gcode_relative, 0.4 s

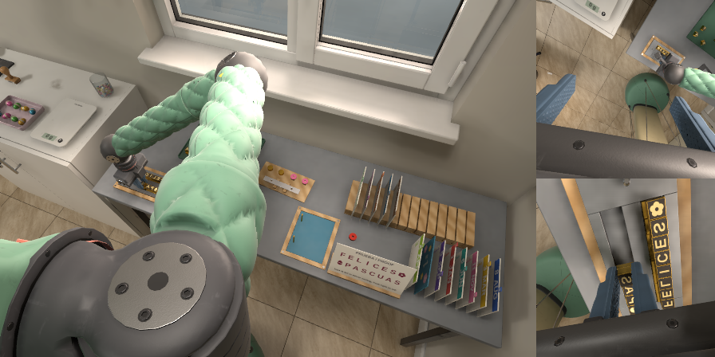R 599 197 801, 0 0 -100, 95 -31 0, 15. L 678 426 1415, 0 0 -100, 0 -100 0, 110. Base. Camera 46 -337 1783, 51 7 -85, 7 -100 -4

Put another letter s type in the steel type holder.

T1 G91 G1 X-1.4 Y-3.0 Z-8.1 A0.0 B0.0 C0.0 S0.1
T2 G91 G1 X-0.1 Y-0.4 Z0.2
